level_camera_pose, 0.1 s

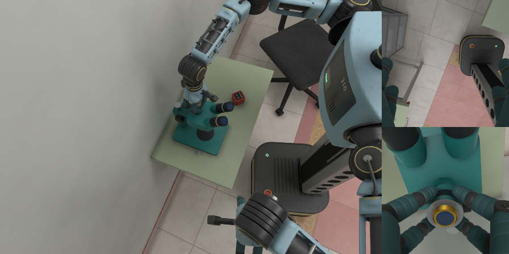R -61 854 488, -2 100 0, -55 -1 -83, 14, tips 19 -15 129, 19 15 129, -19 14 129, -19 -15 129. L 72 678 39, 0 100 0, 10 0 99, 112, tips 19 66 131, 19 -66 131, -19 -66 131, -19 66 131. Base. Camera 1124, -9 90 42, 100 10 0
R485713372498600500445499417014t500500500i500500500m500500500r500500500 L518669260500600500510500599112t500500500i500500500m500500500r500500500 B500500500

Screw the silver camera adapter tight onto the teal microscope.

R485714372498600501418499443000t499512495i502478489m502480490r502521490
